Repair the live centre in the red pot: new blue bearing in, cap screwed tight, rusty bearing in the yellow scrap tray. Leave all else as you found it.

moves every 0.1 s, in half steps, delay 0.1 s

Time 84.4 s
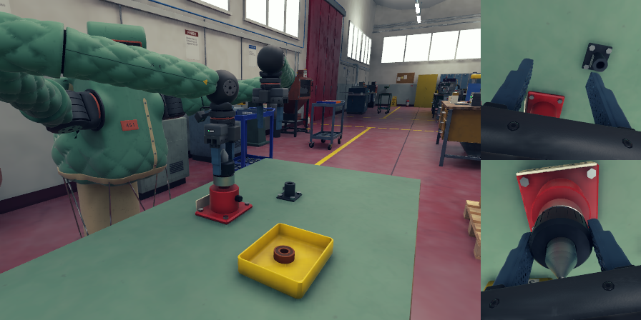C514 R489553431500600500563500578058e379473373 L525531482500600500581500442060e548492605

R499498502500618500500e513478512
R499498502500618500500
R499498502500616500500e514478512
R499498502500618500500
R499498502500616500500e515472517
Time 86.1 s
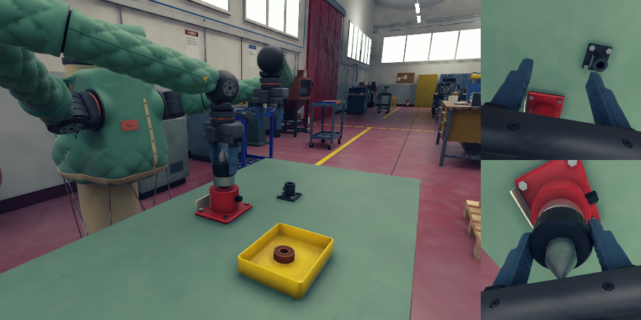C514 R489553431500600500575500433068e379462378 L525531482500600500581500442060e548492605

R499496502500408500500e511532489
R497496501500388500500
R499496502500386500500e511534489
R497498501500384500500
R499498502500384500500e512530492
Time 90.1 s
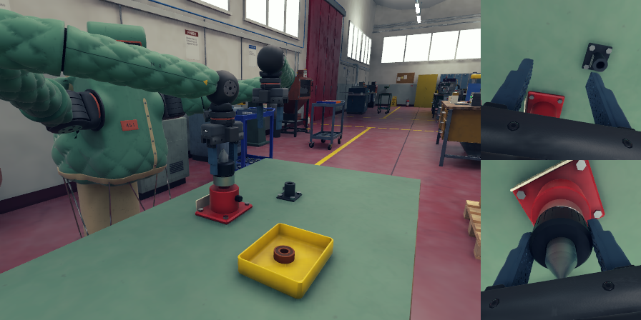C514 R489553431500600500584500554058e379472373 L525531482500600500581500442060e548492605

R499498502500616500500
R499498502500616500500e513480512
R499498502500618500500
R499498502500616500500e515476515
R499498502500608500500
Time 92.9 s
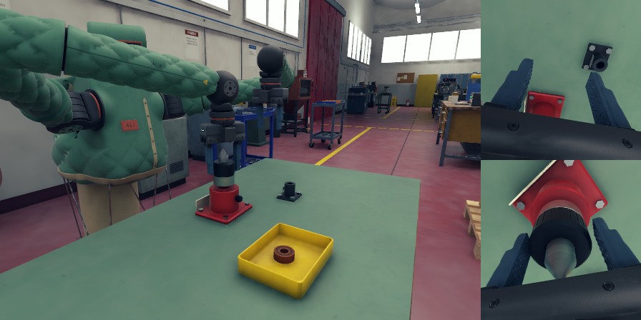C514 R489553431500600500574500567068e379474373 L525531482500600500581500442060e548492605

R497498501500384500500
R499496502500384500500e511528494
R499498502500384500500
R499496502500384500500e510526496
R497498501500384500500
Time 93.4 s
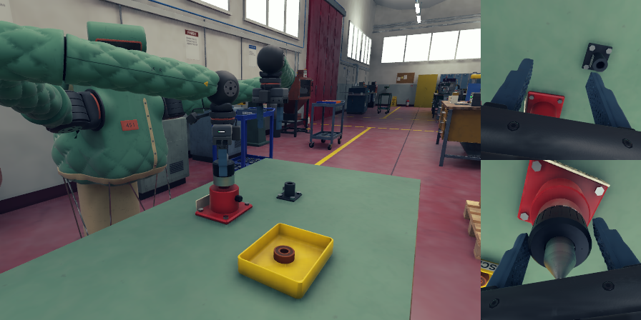C514 R489553431500600500481500598068e379481371 L525531482500600500581500442060e548492605

R497498501498382499500e509526495
R497498501498382499500e509526495
R499496502500384500500e513520499
R499498502500384500500
R499496502500384500500e512522498
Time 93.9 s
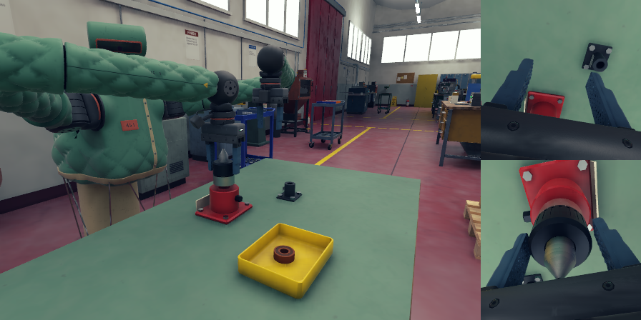C514 R489553431500600500405500532068e379485370 L525531482500600500581500442060e548492605

R497498501500384500500
R497498501500384500500e510522497
R497498501500390500477
R499496502498436499500
R499498502500490500500
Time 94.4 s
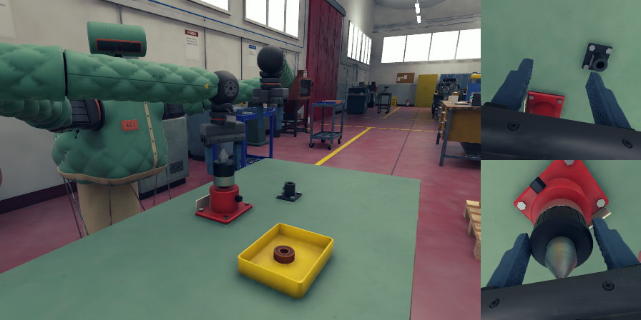C514 R489553431500600500421500438058e379490369 L525531482500600500581500442060e548492605

R499498502500548500500e509496504
R499498502500590500500
R499498502500610500500e509488506
R499498502498614499500
R499498502498616499500e509486506
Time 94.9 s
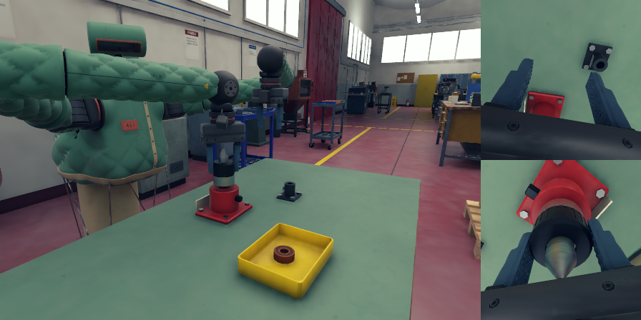C514 R489553431500600500400500495058e379486369 L525531482500600500581500442060e548492605

R499498502500612500500
R499498502500612500500e510486506
R499498502500614500500
R499498502500614500500e510486506
R499498502500612500500
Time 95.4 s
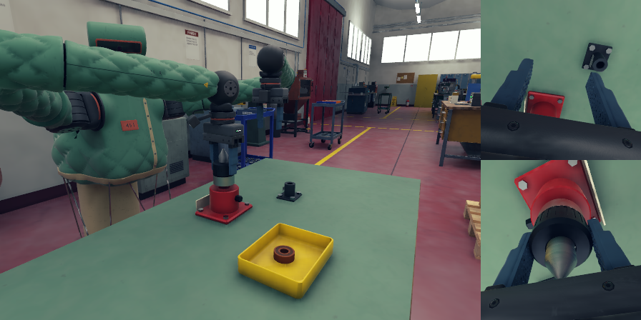C514 R489553431500600500442500582058e379482370 L525531482500600500581500442060e548492605

R499498502500616500500e510482508
R499498502500614500500
R499498502500614500500e511484509
R498498504500612500500
R498498504500612500500e511482509
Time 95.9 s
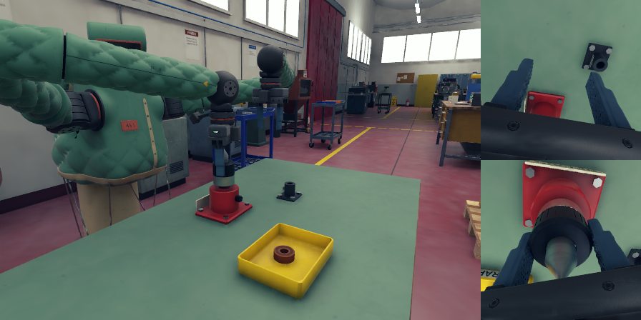C514 R489553430500600500540500592058e379476372 L525531482500600500581500442060e548492605

R498498504500614500500
R498498504500614500500e511482509
R498498504500614500500
R498498504500614500500e513478512
R498498504500610500500
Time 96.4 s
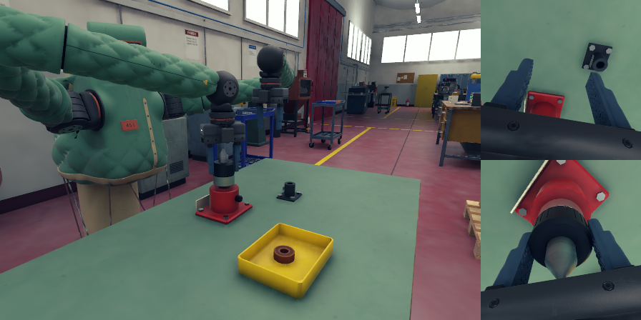C514 R489553430500600500599500515058e379470374 L525531482500600500581500442060e548492605

R498498504500590500500
R499498502500562500500e512490507
R499498502500538500500
hold
hold
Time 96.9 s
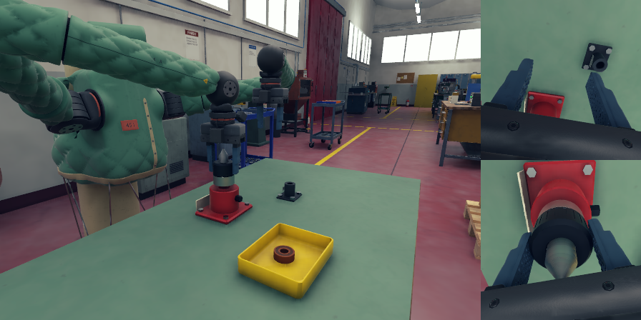C514 R489553431500600500591500459059e379466376 L525531482500600500581500442060e548492605

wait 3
R496498498
hold
hold
R496498498500526500500
R496498498500548500500
R498498499500560500500e511490509
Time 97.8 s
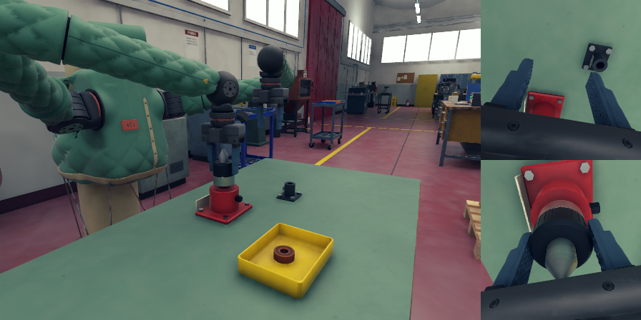C514 R489553431500600500584500446059e379465376 L525531482500600500581500442060e548492605

R497498501500558500500
R497498501500540500500
hold
hold
hold
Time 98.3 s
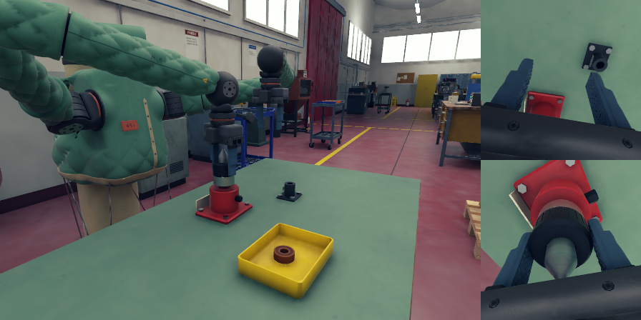C514 R489554430500600500568500426058e379463377 L525531482500600500581500442060e548492605

R497498501500504500526
hold
hold
hold
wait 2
R499488502
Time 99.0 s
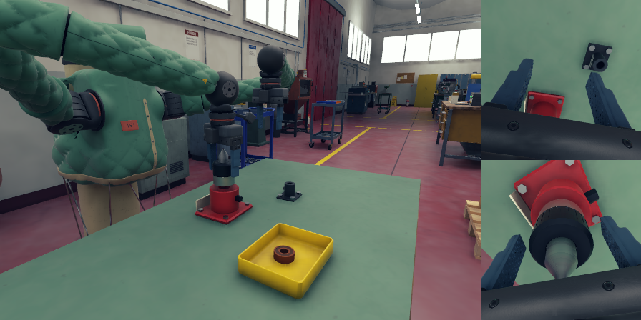C514 R489554431500600500566500425084e379463377 L525531482500600500581500442060e548492605

R499474502
R497450501498498499500
R497424501e496476509
R501408509500490500500e499472513
R504406517500478500500e507476514
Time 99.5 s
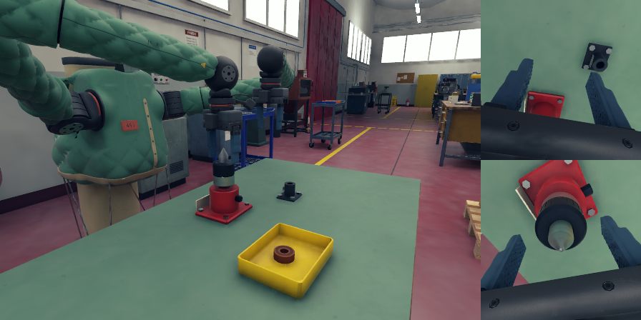C514 R489539431501600500569499427084e376458379 L525531482500600500581500442060e548492605

R508418523500468500500e516484513
R510430523500464500500e521488513
R508444523499464502500
R507450525500464500500
R506458522500470500500
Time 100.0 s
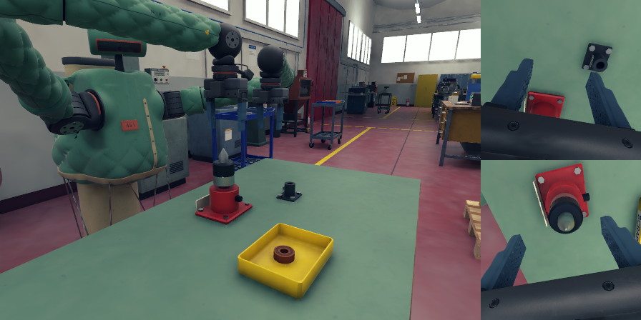C514 R492523437500600500587500452084e378453382 L525531482500600500581500442060e548492605

R505470515500480500500
R501480509500488500500
hold
R497496501
hold
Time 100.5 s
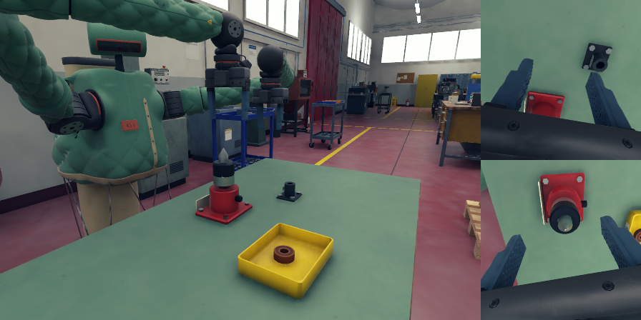C514 R492518439500600500592500461084e379452383 L525531482500600500581500442060e548492605

hold
hold
hold
hold
hold
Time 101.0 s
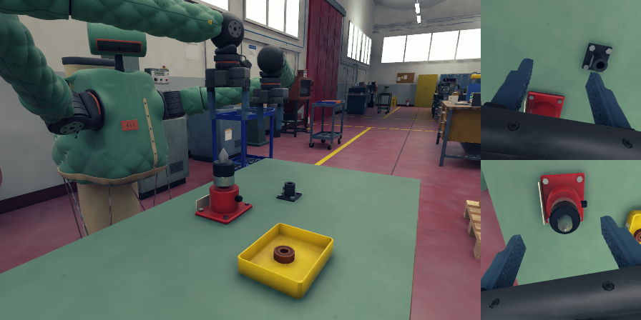C514 R493519439500600500592500461084e379452383 L525531482500600500581500442060e548492605

hold
hold
hold
hold
hold
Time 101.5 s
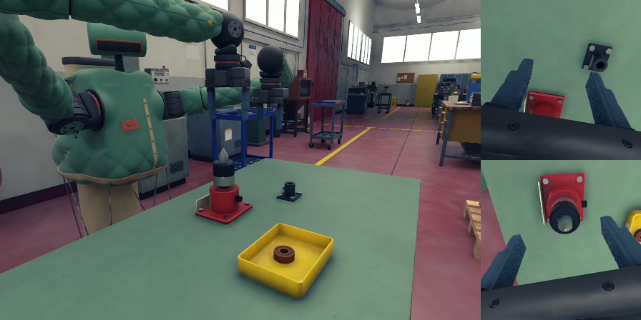C514 R492519439500600500592500461084e379452383 L525531482500600500581500442060e548492605

done
